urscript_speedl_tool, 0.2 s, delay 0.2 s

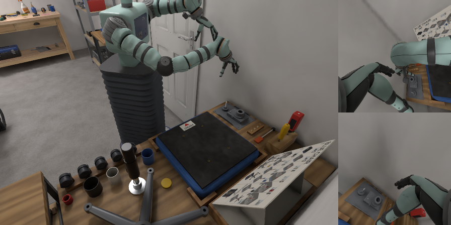R 318 482 920, -1 100 1, 90 0 44, 81, tips 13 -10 103, 18 89 104, 3 90 105. L 177 304 952, 0 100 0, -97 0 26, 81, tips 13 10 103, 18 -89 104, 3 -89 105. Base. Camera 839, -2 64 77, 100 3 0

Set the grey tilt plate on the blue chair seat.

speedl(in_tool([0.000, 0.000, 0.000, 0.00, 0.00, 0.00]), a=5) # right
rq_move(0) # right
set_thumb([0.000, 0.000, 0.000]) # right
set_index([0.000, 0.000, 0.000]) # right
set_middle([0.000, 0.000, 0.000]) # right
speedl(in_tool([0.000, 0.000, 0.000, 0.00, 0.00, 0.00]), a=5) # left
rq_move(0) # left
set_thumb([0.000, 0.000, 0.000]) # left
set_index([0.000, 0.000, 0.000]) # left
set_middle([0.000, 0.000, 0.000]) # left
set_base([0.014, -0.029, 0.00])
